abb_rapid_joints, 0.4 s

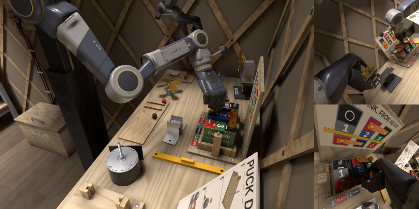R joints -6 46 -60 70 3 -102 98, 519 -1 132, 0 1 -100, 73 -68 -1, 9, tips 15 30 125, 16 64 125, 7 45 63, -10 43 56, -22 41 51. L joints 20 99 131 116 -59 -115 -164, 364 347 260, 48 -21 -85, -78 35 -52, 31, tips 15 -15 125, 15 -78 125, 6 -43 74, -10 -41 66, -22 -39 59. Torso joints 712. Base. Camera 579 -625 574, -34 75 -57, 93 38 -5
T_ROB_R: MoveAbsJ [-6.1,46.1,-60.1,69.6,2.6,-102.1,98.4], vmax, fine, tool0;
T_ROB_R: g_MoveTo 9.4;
T_ROB_R: Set_thumb [15.1,30.0,124.6];
T_ROB_R: Set_index [15.6,64.2,124.8];
T_ROB_R: Set_middle [6.5,44.6,63.1];
T_ROB_R: Set_ring [-10.1,42.8,56.0];
T_ROB_R: Set_little [-21.7,41.4,50.7];
T_ROB_L: MoveAbsJ [20.2,98.7,131.0,115.8,-58.9,-115.4,-163.9], vmax, fine, tool0;
T_ROB_L: g_MoveTo 30.6;
T_ROB_L: Set_thumb [15.2,-15.1,124.6];
T_ROB_L: Set_index [15.0,-78.2,125.5];
T_ROB_L: Set_middle [6.1,-43.3,74.2];
T_ROB_L: Set_ring [-9.8,-40.6,65.7];
T_ROB_L: Set_little [-21.6,-38.7,59.4];
Set_torso [711.6];
Set_base [0.0,0.0,0.0];

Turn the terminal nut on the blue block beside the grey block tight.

T_ROB_R: MoveAbsJ [-21.5,55.7,-46.1,43.1,8.4,-113.6,128.8], vmax, fine, tool0;
T_ROB_R: g_MoveTo 0.0;
T_ROB_R: Set_thumb [16.5,43.9,120.7];
T_ROB_R: Set_index [16.6,56.3,122.8];
T_ROB_R: Set_middle [6.5,44.7,63.0];
T_ROB_R: Set_ring [-10.2,43.2,55.8];
T_ROB_R: Set_little [-21.4,41.4,50.7];
T_ROB_L: MoveAbsJ [20.0,99.0,130.8,116.2,-59.0,-115.5,-164.0], vmax, fine, tool0;
T_ROB_L: g_MoveTo 30.3;
T_ROB_L: Set_thumb [15.1,-14.6,124.6];
T_ROB_L: Set_index [15.0,-78.0,125.5];
T_ROB_L: Set_middle [6.1,-43.8,73.6];
T_ROB_L: Set_ring [-9.9,-40.7,64.9];
T_ROB_L: Set_little [-21.3,-38.8,58.6];
Set_torso [710.5];
Set_base [0.1,0.0,0.0];
